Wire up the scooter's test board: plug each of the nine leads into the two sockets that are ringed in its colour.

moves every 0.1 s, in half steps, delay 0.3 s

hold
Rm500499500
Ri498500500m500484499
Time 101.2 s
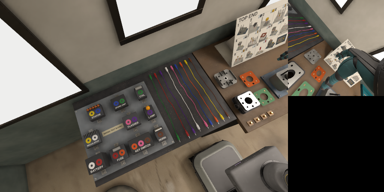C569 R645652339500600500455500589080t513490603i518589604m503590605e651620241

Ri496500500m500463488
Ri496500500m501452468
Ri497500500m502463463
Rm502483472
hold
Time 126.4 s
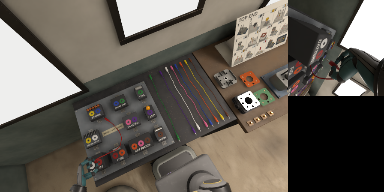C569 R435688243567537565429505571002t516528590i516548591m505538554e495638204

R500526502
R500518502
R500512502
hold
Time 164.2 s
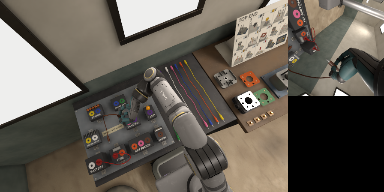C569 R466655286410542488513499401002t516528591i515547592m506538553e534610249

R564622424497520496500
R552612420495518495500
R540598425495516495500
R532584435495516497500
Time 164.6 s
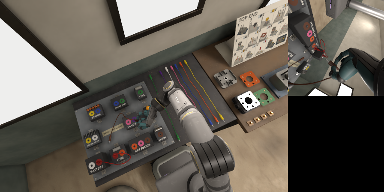C569 R481676284410543498501497400001t516528591i517547592m506538553e538609249

R523562451497512496500
R516540466
R509522482500504498500
R505510493t500506497i499493496
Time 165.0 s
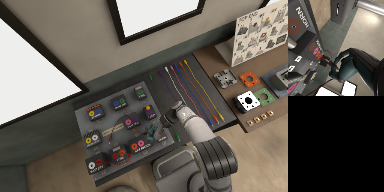C569 R489692272410544506490494401001t516528591i518547592m506538553e539608249

Rt501504498i499496497
hold
Rm500500501
Rt500505498
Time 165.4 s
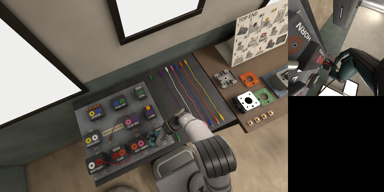C569 R491698268411545509487494401001t516528591i517547592m506538553e538609250

hold
hold
hold
hold
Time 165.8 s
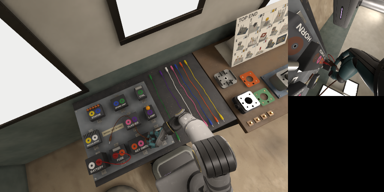C569 R491698268411545509486494401002t517528591i516547592m506538553e538609250

hold
R500502500504500507500
R500506500510500518500
R502514498519500533500
R502520498525500542500
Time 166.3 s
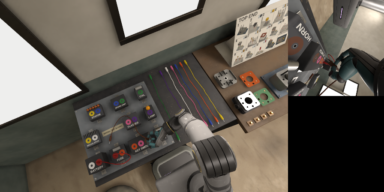C569 R491698268411545509487494401002t516528591i516547592m506538554e538609250

R502526498524500538500
R500528500518500531500
R500528500512500518500
R500526500
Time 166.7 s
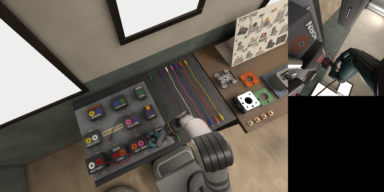C569 R491699268406531512487500401002t516528591i516547592m506538554e538612254

R500520500
R500514502
hold
hold
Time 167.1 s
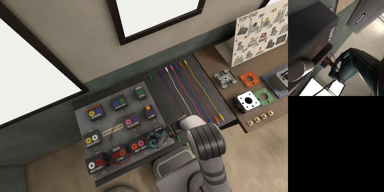C569 R490703267402517514487506401002t516528591i516547592m506538554e537617260

hold
hold
hold
R502500500
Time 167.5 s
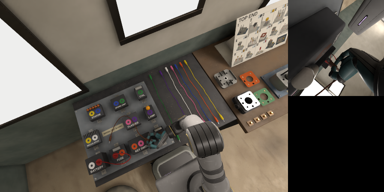C569 R490705268402517514487507401002t516528591i516547592m506538554e537619261

hold
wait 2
R501502504t500506497i500495497m500500501
R500506508t500510495i501491495
R500510508t501513493i502488493
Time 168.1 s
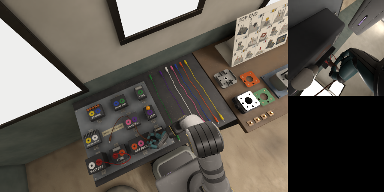C569 R491705267402517514487507401002t516528591i516547592m506538554e537619261

R501514506t502514492i503487491m500500499
R501516504t502517490i503484489
R501518504t503519489i504482487
R501520504t503521487i505480485
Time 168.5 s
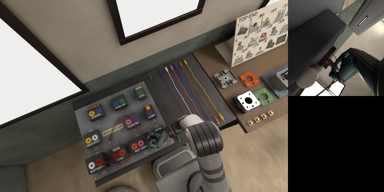C569 R491706268402517514487507401001t515528591i515547592m506538554e537619262

R501522504t504522485i505478482m500500499
R501524504t505524482i506476479
R501524506t505524482i506476480
hold
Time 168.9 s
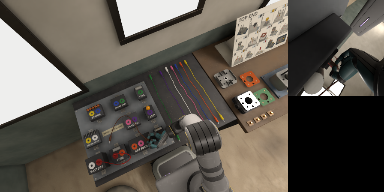C569 R491708268402516514487506401001t515530590i515548592m506538553e536621263

hold
hold
hold
R500504498t506519487i505480485
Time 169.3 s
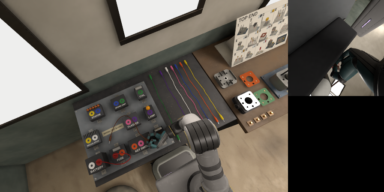C569 R490709268402516514487506401000t512530590i515548593m506538553e536623264

R501496494t502507496i502492496
Rt500499500i500501500
R501496494t500499500
R501494496t500499500i499503500
R505490497t500499500i499503500
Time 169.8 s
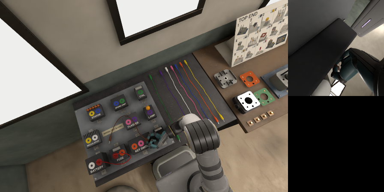C569 R491709268403517514487506401000t512530591i515548593m506538553e536622264

R516480497500500498500t500496499i499506499m500500502
R526468495498500492500t501495499m500499505
R534450495497500482500t502496499m500498506
R536436495493502475500t502499500m500499506
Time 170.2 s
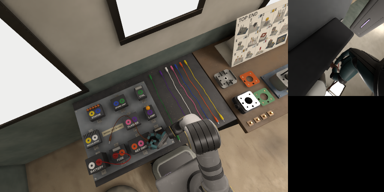C569 R491709267402517514487507401004t512527591i515550593m506538553e537621263

R526428497485508466500m500500505
R512426498476514462500
R488436500466524460500t501501500
R464448503457534460500
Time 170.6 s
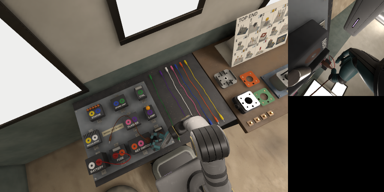C569 R496702266404525514487506401010t513523590i514555592m506536558e539613257

R438460504451540461500m499500501
R416470508449544461500
R398476510448546461500
R382482513448548461500i500499500
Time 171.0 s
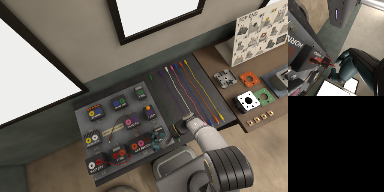C569 R495692266414548519476494403009t514524590i514555592m506536562e544603242

R370486513448550461500
R362490515448550463500
R356492516446550464500
R354496517446548464500
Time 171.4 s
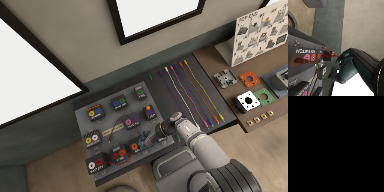C569 R481689268433571521450477416009t514524590i514555592m505536562e543601235

R355502519448548463500
R357510518448548461500
R365524519448550461500
R375538519448550461500
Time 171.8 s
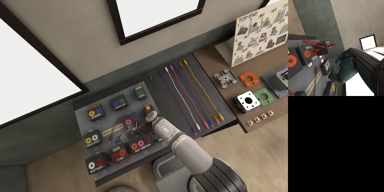C569 R459688270455588512425470442009t515524590i514555592m505536562e536603236

R389560518448550463500
R405576517450548463500
R427588514455544466500
R447588510459540469500
